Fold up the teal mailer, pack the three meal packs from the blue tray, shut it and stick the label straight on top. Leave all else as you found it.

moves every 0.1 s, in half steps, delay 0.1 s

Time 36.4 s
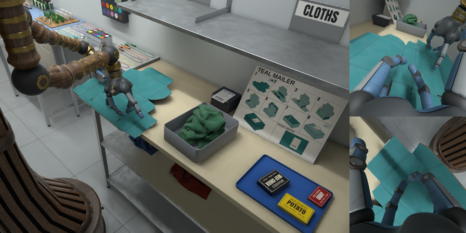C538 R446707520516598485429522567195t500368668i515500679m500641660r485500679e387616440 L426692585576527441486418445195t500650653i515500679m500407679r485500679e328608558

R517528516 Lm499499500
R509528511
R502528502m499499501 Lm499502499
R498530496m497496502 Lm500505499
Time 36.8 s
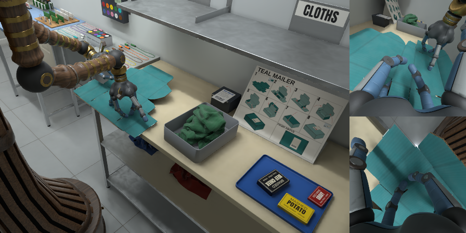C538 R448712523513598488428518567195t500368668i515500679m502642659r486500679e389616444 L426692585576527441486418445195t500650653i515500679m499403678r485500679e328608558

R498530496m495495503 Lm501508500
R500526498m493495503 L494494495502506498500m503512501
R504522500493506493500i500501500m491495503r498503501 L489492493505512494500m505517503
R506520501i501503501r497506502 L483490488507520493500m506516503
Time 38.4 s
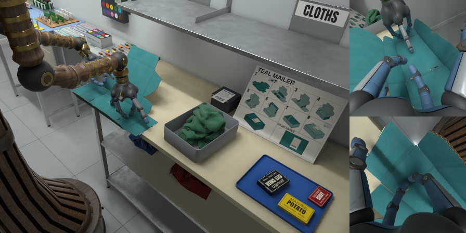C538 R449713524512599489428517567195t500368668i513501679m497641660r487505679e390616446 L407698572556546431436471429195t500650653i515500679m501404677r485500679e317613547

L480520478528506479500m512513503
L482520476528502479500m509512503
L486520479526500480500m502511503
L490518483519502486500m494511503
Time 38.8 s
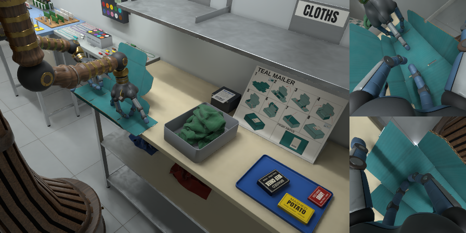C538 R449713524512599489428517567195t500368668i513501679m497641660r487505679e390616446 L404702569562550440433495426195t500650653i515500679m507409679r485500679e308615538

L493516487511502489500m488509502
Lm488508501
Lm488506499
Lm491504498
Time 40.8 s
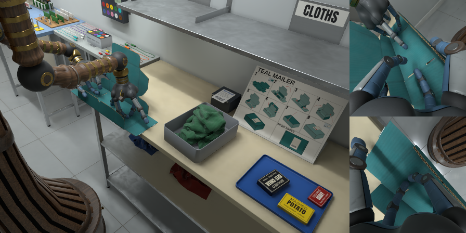C538 R449713524512599489428517567195t500368668i513500679m498641660r487504678e390616446 L403704568564550442433500426168t500599679i515500679m500411679r461500677e307615537

Ri508497501m510497502r493488501 Lt500515496r487500502
Ri507498502m508496502r493491502 Lt500511497r486499502
Ri504500504m503496502r495499503 Lt500506500r485498503
Ri497501501m497497502r498507503 Lt500499502r483496503
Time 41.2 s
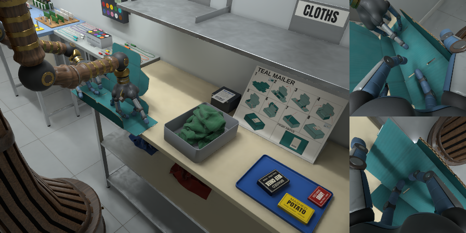C538 R449714525511599490429515569195t500368668i517498678m506640661r482491678e390616446 L404704568564550442433500426184t500615675i515500679m499412679r459501677e306615536

Lt500492505r482496504
R497514490i498502501m493501500r504512500
R495504489491496493500i497503501m490501499r507512498
R493492491i498503501m490500500r509512497
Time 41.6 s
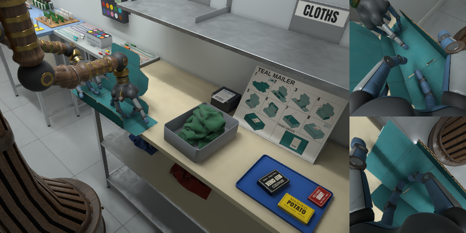C538 R449713523513599488428517567195t500368668i513501679m497642659r487502678e389616445 L403703568564551442433499426177t500609680i515500679m499412679r457500679e306615536

R495478493m492498501r506510498
R505464486494502495500i501499500m498497502r499500500
R525452468496510502500m504498502r495495502
R541448454499518506500m507500501r495493502
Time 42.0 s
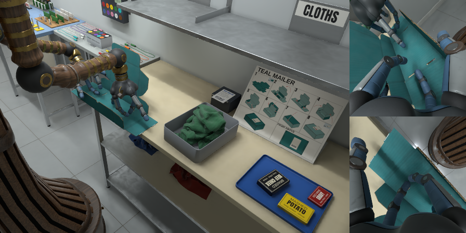C538 R451706520513598486430519569195t500368668i513501679m494639661r489504678e389616443 L403703568564551442433499426177t500608680i515500679m499412679r457500679e306615536

R549452447499526508500i501499500m506501500
R547462448499532510500
R536476459501532512500r499499500
R527488467503532514500
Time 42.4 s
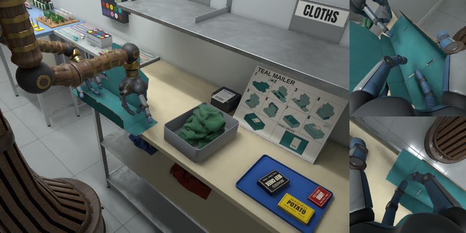C538 R461698509500599485448513584195t500368668i514500679m500640661r486500679e390616443 L404703568564551442433499426177t500608680i515500679m499412679r456500679e306615536

R523494470503534514500
R523496470501534514500
R523496468501532514500
R521496470503532512500
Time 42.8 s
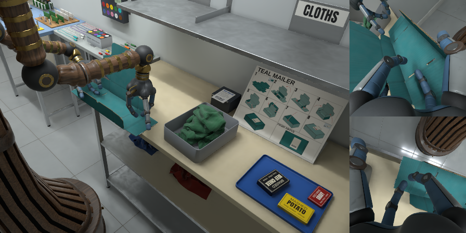C538 R466697502486598489470506595195t500368668i514500679m500640661r485500679e393615447 L404703568564551442433499426177t500608680i515500679m499412679r456500679e306615536

R519496472503534512500
R516498475503534514500
R511500487505532515500
R504502496507530515500
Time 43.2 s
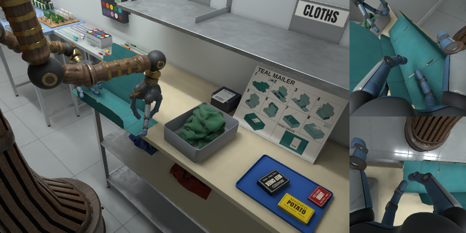C538 R469697499475597496492502600195t500368668i514500679m500640661r485500679e397615450 L404703568564551442433499426177t500608680i515500679m499412679r456500679e306615536

R496502504506530517500
R493504509508530517500
R491504511511530515500
R489504509509530515500
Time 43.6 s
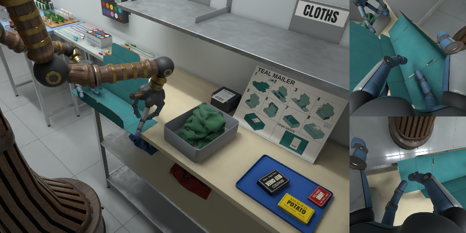C538 R468697501464593509515496599195t500368668i514500679m500640661r485500679e399615452 L404703568564551442433499426177t500608680i515500679m499412679r456500679e306615536

R491504511509530515500
R489506513511532515500
R484508517511532515500
R476512522511530515500
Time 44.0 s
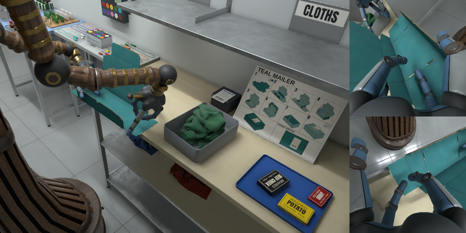C538 R465699505457587525539493592195t500368668i514500679m500640661r485500679e400615451 L404703568564551442433499426177t500608680i515500679m499412679r456500679e306615536

R465516533513530513500
R456520538515530512500
R454520540513530511500
R458518536511526509500
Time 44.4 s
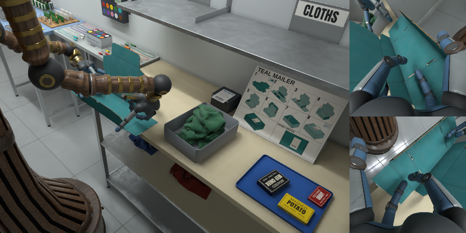C538 R457703513457580542560490580195t500368668i514500679m500640661r485500679e395615446 L404703568564551442433500426177t500608680i515500679m499412679r456499679e306615536

R469514527509520507500
R480508516508512505500
R491502507
R496500502
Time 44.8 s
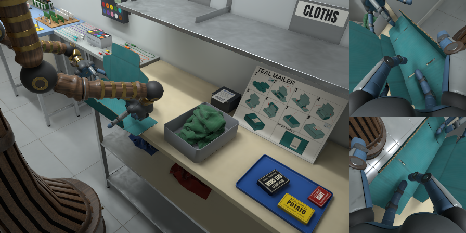C538 R453705518458576550568489573195t500368668i514500679m500640661r485500679e392616443 L404703568564551442433499426177t500608680i515500679m499412679r456500679e306615536

hold
hold
Rt500518510m500499500
Rt500521510m500484511
Rt500532513m500484510
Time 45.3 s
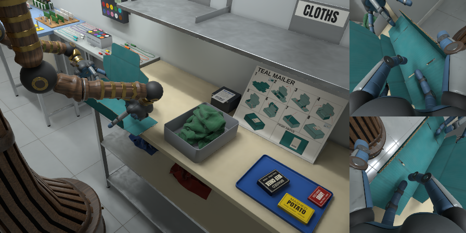C538 R453705518458576550568489573195t500383676i514500679m500637663r485500679e392616443 L404703568564551442433499426177t500608680i515500679m499412679r456499679e306615536

Rt500533510m500483510
Rt500534507m500483509
Rt500534503m500482508
Rt500532501m500482507
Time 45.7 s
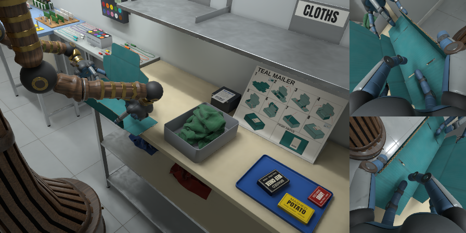C538 R452705518458576550567489573162t500429687i514500679m500611677r485500679e392616443 L404703568564551442433499426177t500608680i515500679m499412679r456500679e306615536

Rt500532498m500482506
Rt500533494m500482505 Lt500496499r488500500
Rt500533491m500481504 Lt500500496r489501500
Rt500527492m500481504 Lt500503494r489501500
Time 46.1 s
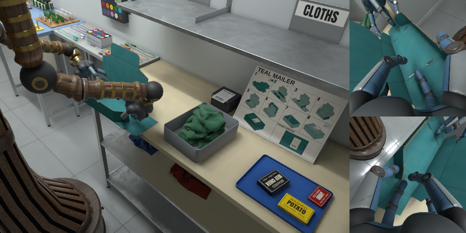C538 R453705518458576550567489573110t500465682i514500679m500594682r485500679e392616443 L404704568564551442433500426173t500606679i515500679m499413680r458500677e306615536

Rt500518494m500481502 Lt500503495m500508501r486501502
Rt500512495m500484501 L496504498t500498501m500509501r483500503
R494500497498498498500t500510495m500490500 Lt500495505m499510501r482498504
R492500495497494494500 Lt500488507m499510500r482496503
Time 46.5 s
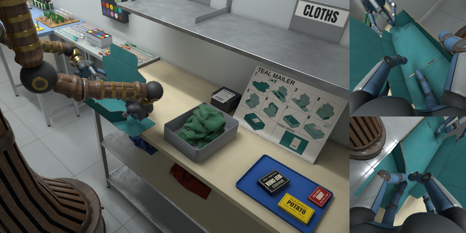C538 R452705517459577549567488574071t500487674i514500679m500578684r485500679e392616443 L403703568563551442432500426168t500606678i515500679m499418681r456502677e306615536

R491500493495488487500
R489498489492480481500e492500479
R485500488490476477500
R483502492490474475500
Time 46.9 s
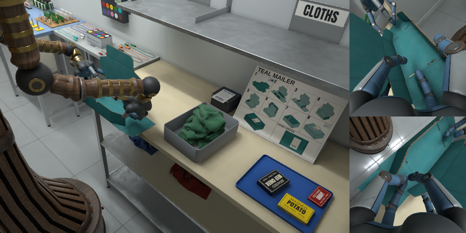C538 R451705515463584540555485582069t500489673i514500679m498578684r485500679e389615438 L403703568563551442432500426158t500599681i515500679m499421680r456501677e306615536

R482502498492474475500
R482502502493472473500
R481504506493472473500
R481506510495472473500m502500500
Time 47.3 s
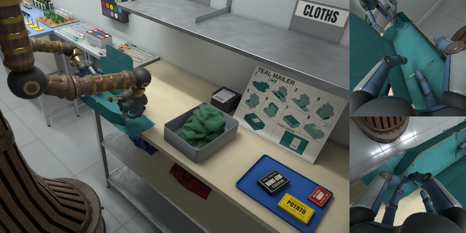C538 R448706515476593528532480593066t500491672i514500679m497576684r485500679e386615433 L403703568563551442432500427158t500599681i515500679m499421680r456500677e306615536

R483506514497474474500
R484508523499474472500t500499501
R485508531501472472500m502502500
R489506533501472472500 Lt500505498r486500502
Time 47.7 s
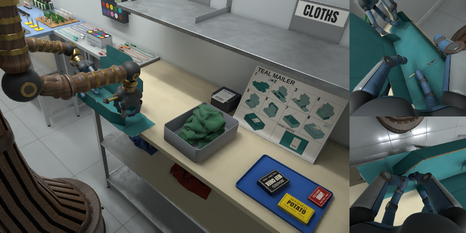C538 R446707520490597523508478597065t500490672i515500679m498575684r485500679e385615429 L403703568563551442432500426159t500599681i515500679m499420680r456501677e306615536

R494506538501474472500 Lt500513495r484499502
R504502543503478472500t500501500 Lt500520492r482497503
R506500541505482474500m500501500 Lt500519492r482495503
R505500531504486482500m500497500 Lt500511495r482493503
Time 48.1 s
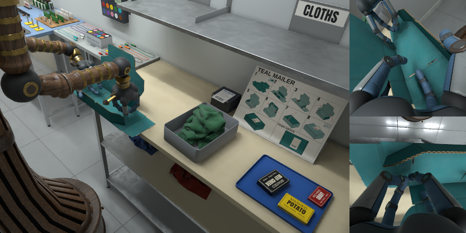C538 R447708527504597524490477597064t500491672i515500679m500574684r485500679e385615429 L404703568563551442433500426180t500619673i515500679m499419680r455502678e306615536

R502500518503492490500 Lt500497502r482491503
R501498508503496494500 Lt500481509r482490503
hold
Lt500481506r487500501
